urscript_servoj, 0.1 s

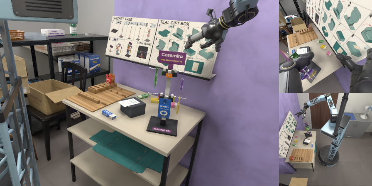R joints 52 76 63 94 -14 46 -3, 755 61 444, 1 79 -61, 100 -1 0, 72, tips 0 -49 176, 30 124 157, 0 46 178, -30 121 160. Torso joints 830. Base. Camera 111 -694 552, 39 84 -37, 92 -39 7
servoj([0.9132, 1.3209, 1.1023, 1.6482, -0.2424, 0.8036, -0.0561])
rq_move(135)
set_thumb([0.000, -0.049, 0.176])
set_index([0.030, 0.124, 0.157])
set_middle([0.000, 0.046, 0.178])
set_ring([-0.030, 0.121, 0.160])
set_torso([0.830])
set_base([0.000, 0.000, 0.0000])

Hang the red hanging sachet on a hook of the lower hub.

servoj([0.9396, 1.3006, 1.1222, 1.8671, -0.2618, 0.4642, 0.1230])
set_thumb([0.000, -0.049, 0.175])
set_middle([0.000, 0.047, 0.178])
set_ring([-0.030, 0.126, 0.156])
set_base([0.000, 0.000, 0.0001])
